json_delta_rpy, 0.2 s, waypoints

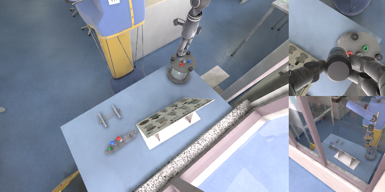R 615 122 356, 0 -1 -100, -46 89 -1, 37, tips 0 -30 176, 15 30 178, -15 30 178. Base. Camera 962 -373 922, -35 24 -90, 55 83 0

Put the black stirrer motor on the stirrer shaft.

{"arm": {"position": {"x": -8.8, "y": 50.5, "z": -15.1}, "rotation": {"roll": 0.6, "pitch": 0.2, "yaw": 1.1}, "grip": 0.15, "thumb": {"thumb_x": 0.0, "thumb_y": 20.1, "thumb_z": -7.4}, "index": {"index_x": 0.0, "index_y": -18.0, "index_z": -5.7}, "middle": {"middle_x": 0.0, "middle_y": -17.5, "middle_z": -4.9}}, "base": {"forward": 0.0, "left": -0.1, "turn_left": 0.0}}
